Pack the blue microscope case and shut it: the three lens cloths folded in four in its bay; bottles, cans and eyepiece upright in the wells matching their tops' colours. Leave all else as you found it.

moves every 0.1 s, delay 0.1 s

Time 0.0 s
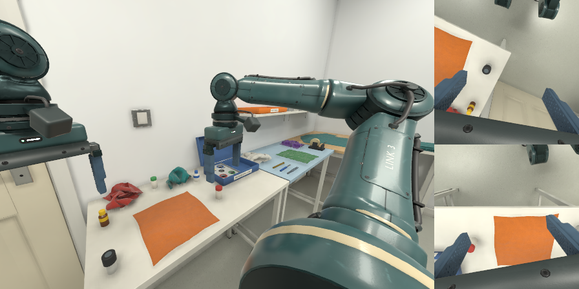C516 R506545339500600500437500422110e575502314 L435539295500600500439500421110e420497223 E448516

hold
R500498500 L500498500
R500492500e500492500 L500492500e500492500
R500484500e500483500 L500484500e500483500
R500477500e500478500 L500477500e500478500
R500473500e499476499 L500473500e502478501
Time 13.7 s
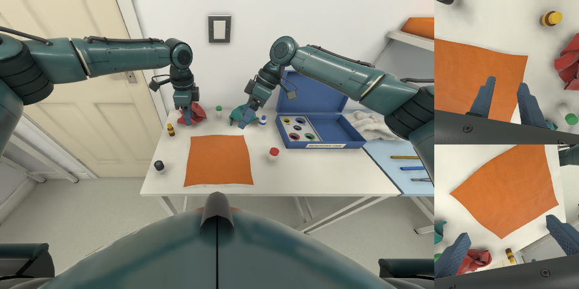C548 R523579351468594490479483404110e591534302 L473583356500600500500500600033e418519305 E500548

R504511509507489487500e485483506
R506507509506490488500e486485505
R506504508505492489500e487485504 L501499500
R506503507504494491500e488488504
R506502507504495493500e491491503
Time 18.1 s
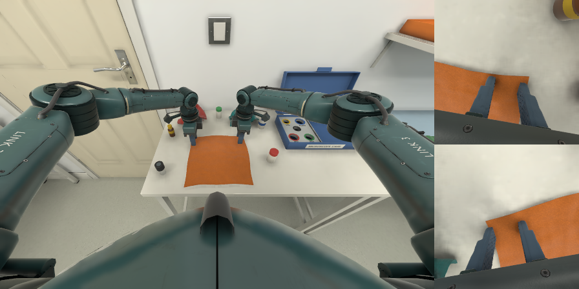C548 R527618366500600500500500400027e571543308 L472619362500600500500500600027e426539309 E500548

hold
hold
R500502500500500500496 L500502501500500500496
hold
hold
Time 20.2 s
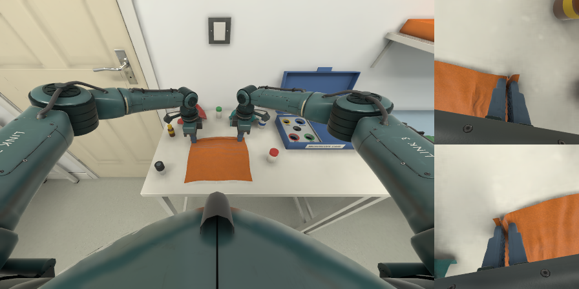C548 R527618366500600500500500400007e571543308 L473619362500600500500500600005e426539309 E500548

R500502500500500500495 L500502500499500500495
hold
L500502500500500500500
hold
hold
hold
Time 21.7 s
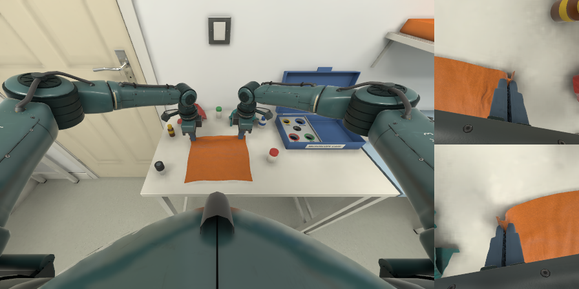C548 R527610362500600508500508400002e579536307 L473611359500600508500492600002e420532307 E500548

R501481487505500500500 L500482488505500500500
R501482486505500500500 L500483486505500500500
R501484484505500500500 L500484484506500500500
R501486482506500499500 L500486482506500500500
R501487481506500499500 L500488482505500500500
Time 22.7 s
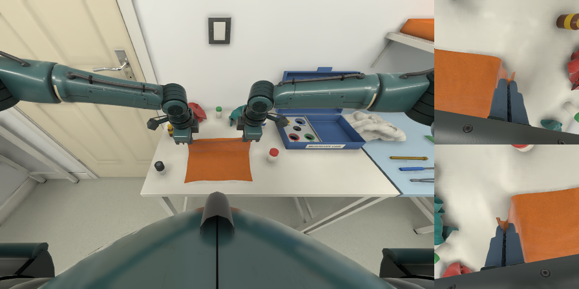C548 R527597343500596530500530404002e595526299 L473598340501596529500471596002e407519300 E500548

R501500478505500500500 L500500479505500500500
R502503478505500500500 L500503479506500500500
R501505479506500499500 L500505480506500500500
R501507479506501499500 L500507480505500501500
R501509480505501500500 L500509481505500501500e503502502
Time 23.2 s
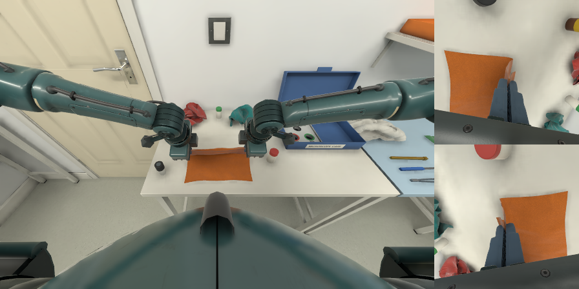C548 R528598331500592540500540408002e598526297 L474599329501592539501461592002e405519299 E500548

R502511481505500500500 L501512482506500500500e503505503
R502513483505500500500 L500513483506499500500e504509504
R501515485506500499500 L500515484505499500500e505512505
R501515487505500499500 L500515487505500500500e506513505
R501510492503500500500 L500510493
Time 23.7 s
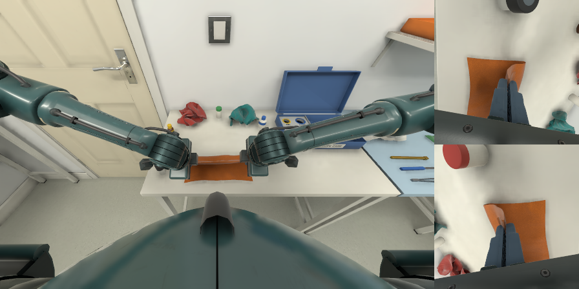C548 R528605323500587549500549413002e598531298 L474606321501587549500451587002e407524301 E500548

hold
L499500500
hold
R500500500
hold
R501498503 L500498504
R501495508499500500500 L500495508499500501500
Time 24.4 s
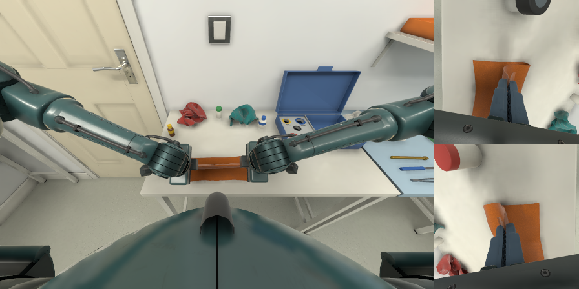C548 R528605323500587549500549413002e599532298 L474606321501587549500451587002e407524302 E500548

R501492513498500500500 L500491512498500501500
R500490516497500500500 L499489515497500500500
R500488518496500500500e500487499 L499489517496500500500
R501488518496500499500e498486500 L500489518496500500500
R501489519497500499500 L500489518497500500500
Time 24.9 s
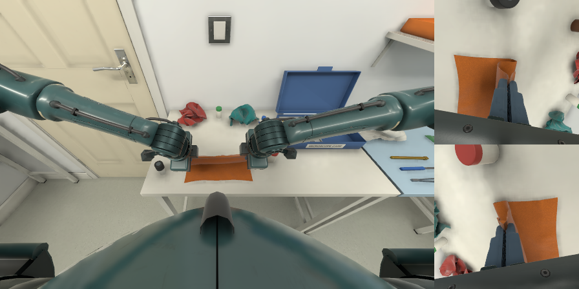C548 R528600331500590543500543410002e599526297 L474601329501590543500457590002e406520300 E500548

R500489519497500500500 L499489518497500500500
R500490519496500500500 L499490518496500501500
R500490519496500500500 L500490519495500501500
R500491519496500500500 L500491519496500500500
R500492517496500500500 L500493517497500500500
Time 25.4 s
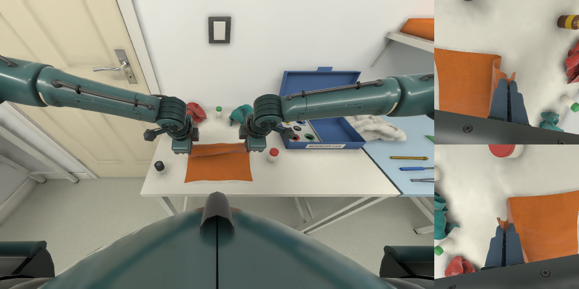C548 R528595340500593537500537407002e597524298 L474596338500593537501463593002e406517300 E500548

R500498509499500500500 L500500508
R501506499502500500500 L500507497502500500500
R501512491504500500500 L500512489504500500500e500502501
R500514487505500500500 L499514487505500500500e501503501
R500516486505500499500 L499516486505500500500
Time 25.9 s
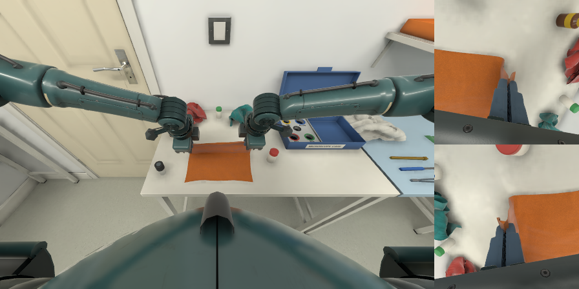C548 R528599339500591541500541409002e597526298 L474601336501591541501459591002e407518300 E500548

R501516486505501500500 L500516486505500500500
R501515486505501500500 L500515486505499500500
R501515485505500500500 L500515486505500500500
R500515485505500500500e497507502 L499515485505500500500
R500515485505500500500e497509502 L499514485505500500500
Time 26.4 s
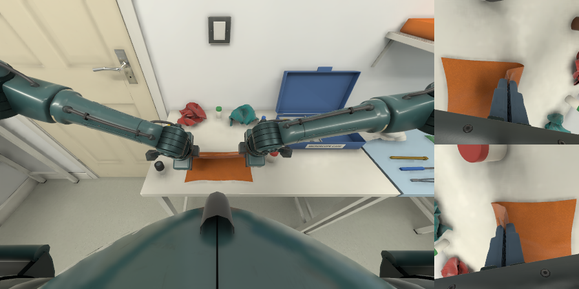C548 R528607332500587549500549413002e598531298 L474608329501587549500451587002e408525302 E500548

R501514486505500499500 L499514485505500501500
R501514485504500499500 L500514486505500500500
R501513487504501500500 L500513487504500500500
R500511488504501500500 L499512489503499500500
R501509491503500500500 L499509491503499500500
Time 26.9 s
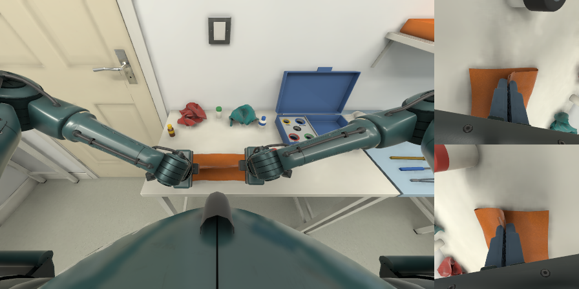C548 R528614325500583556499556417002e596538299 L474615322501583556500444583002e410532303 E500548

R501506494 L499506494
R501503497501500500500 L499503497501500501500
hold
hold
hold
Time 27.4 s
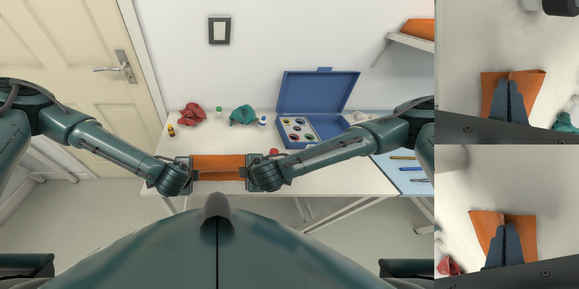C548 R528616323499582557500557418002e596540299 L474617320500582557500443582002e410534304 E500548

R501500501500500499510 L500499500500500500510
R501499501500500499514 L499499500500500500514
R500498500 L500498500
R499498499 L500499499499500500505
R499498499 L500500498
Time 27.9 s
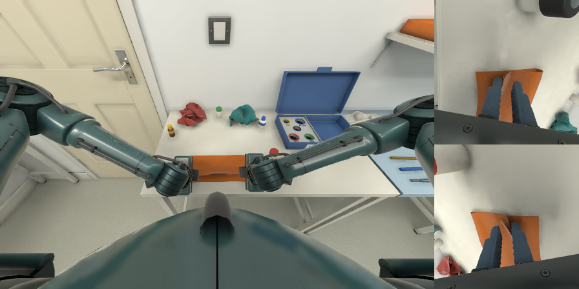C548 R529615323500582557500557418016e596539299 L474616320500582558500442582018e410534304 E500548

R500499496 L500501496
R500500491497500500500e501501499 L500501491497500500500e503497501
R500501487494500500503e500497500 L500501487494500500500
R500501485492500500500 L500501485492500500500
R500500484491500500500 L500501484491500500500
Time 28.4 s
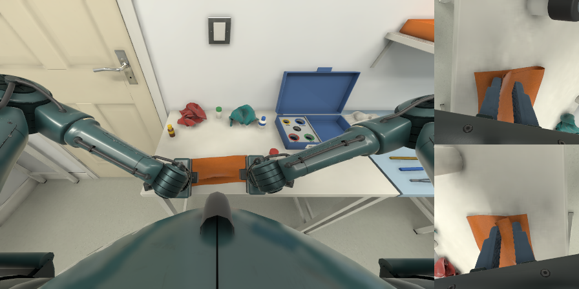C548 R529615317500587550500550413019e597538299 L474616314500587550500450587018e410533303 E500548

R500498483490500500500 L500500483490500501500
R500497483490500500500 L500497483490500501500
R500492485491500500500 L500491485491500500500
R501486488491500500503 L499486488491500500504
R505479495489500500500 L495479495489500500500
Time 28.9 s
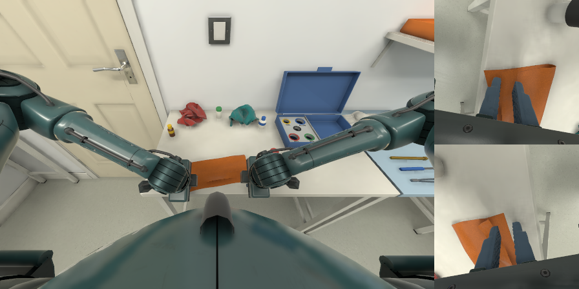C548 R529612309500593536500536407022e599535298 L474613307500593536500464593019e408529302 E500548

R510473502487500500506 L490474502487500500509
R514469509486500500500 L486469509486500500500
R516468513486500500506 L484467512486500500506
R517470516487500500500 L483470515487500500500
R516476516488499500500 L484476516488500500500
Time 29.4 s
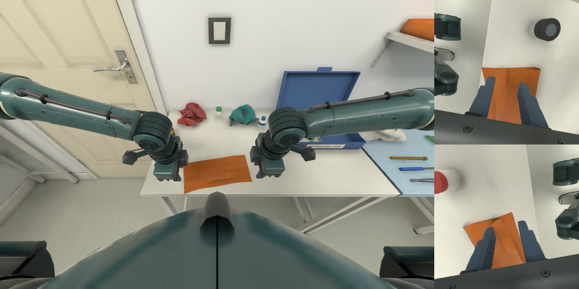C548 R537595315500600510499510400034e607524291 L465596312500600510500490600034e396517293 E500548

R512484513490499500500 L488484514490500501500
R508492510493500499500e499494500 L492492510492500501500e499495498
R504497505496500499500 L496497505
hold
L500500500500500500500
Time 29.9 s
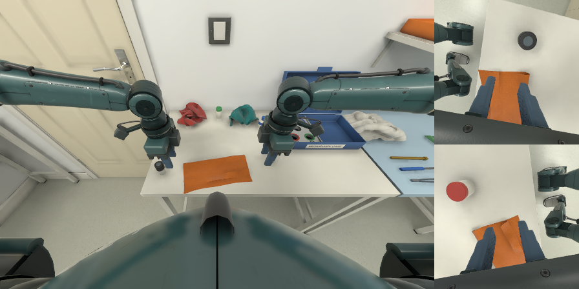C548 R540591318500600500500500400034e608522290 L463592316500600500500500600034e395515292 E500548

hold
hold
B504496500
B512488500
B520479499
B525473499
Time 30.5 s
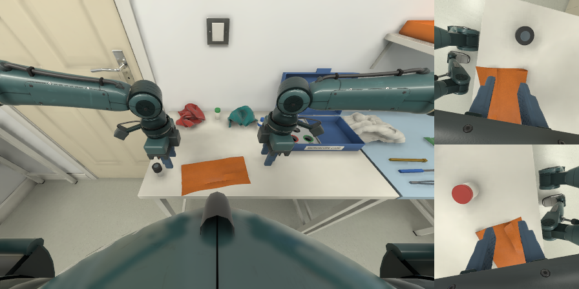C548 R540591318500600500500500400034e606522288 L463592316500600500500500600034e393516290 E500548

B527470499
B526471499
B522476499
B516483500
B508491500
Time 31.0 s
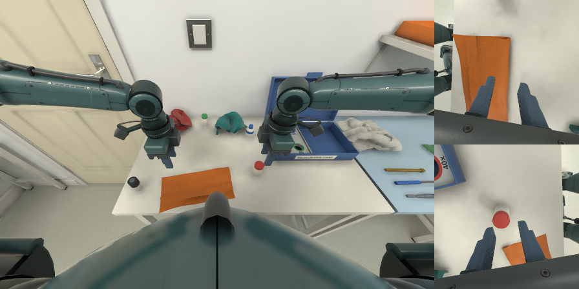C548 R539591318500600500500500400034e607522289 L462592316500600500500500600034e395516291 E500548

hold
hold
hold
hold
hold
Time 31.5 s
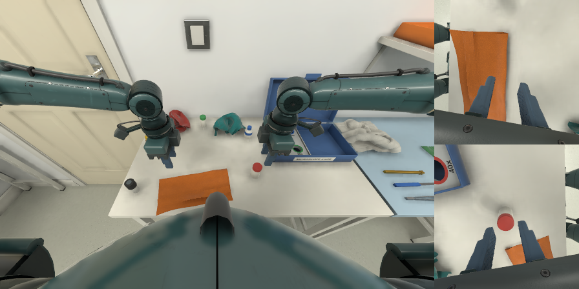C548 R540591318500600500500500400034e608522290 L463592316500600500500500600034e395516292 E500548

hold
R494501500500499500500 L498503498500499500500
R486502500500498500500 L496506496500498500500
R478504500500496500500 L493510494500496500500
R473505500500495500500 L492512493500495500500
R470506500500494500500 L491513492500495500500
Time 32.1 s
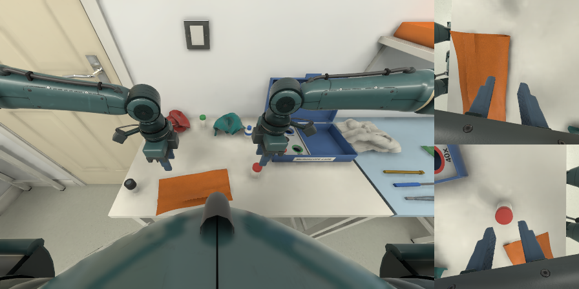C548 R533592318500600500504500400034e601523295 L460595314500600500496500600034e393517290 E500548

R469505500500494500500 L490513492500495500500
R470505500500495501500 L491513492500495500500
R470505501500495501500e472501514 L491513492500495500500
R471507500500495500500e472500513 L491513492500495500500
R473509500500495500500 L491514493499495500500
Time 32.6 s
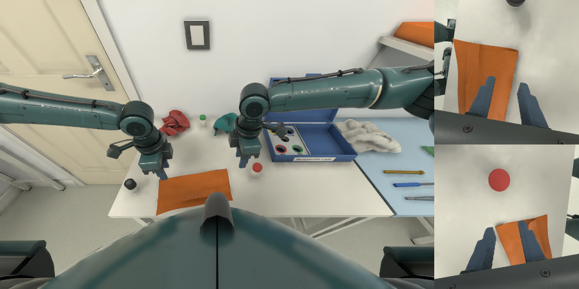C548 R516595319500600500514500401034e586524303 L456602310500600500487500599034e388521287 E500548

R479515500 L493514494499496500500
R485521500500498501500 L496515496500498500500
R490526500 L498517498
R492528500500500500500 L499517499
R493527499 L500516500e503506504
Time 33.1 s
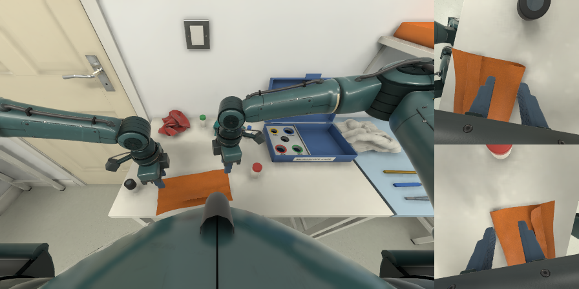C548 R507607319500600500519500402034e578531307 L453612307500600500482500598034e388526287 E500548

R493523500 L501514500e505504505
R496517500 L500510500500499500500
R497512500 L500507500
R498508500 L500506500
R499506500 L500506500
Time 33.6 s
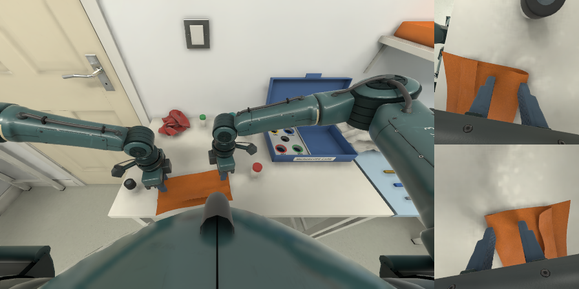C548 R505615319500600500519500402034e574536308 L453616307500600500481500598034e389527289 E500548

R500505500 L500505500
R501504500 L500503500
hold
L500501500
hold
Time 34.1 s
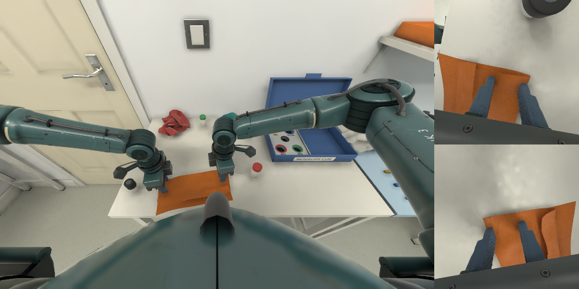C548 R505617319500600500519500402034e574537308 L453618307500600500481500598034e389528289 E500548

hold
hold
R500501500 L500502500
hold
L500503500
R499501500
hold
hold
R500502500
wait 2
L500502500
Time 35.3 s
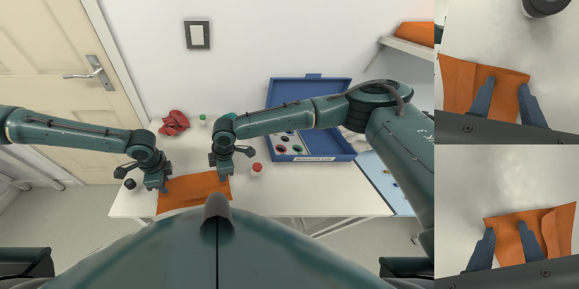C548 R505618319500600500519500402034e574537308 L453618307499600500481500598034e389528290 E500548

R500502500500500500493 L500502500500500499493
hold
hold
hold
R500502500499500500496 L500502500500500500495
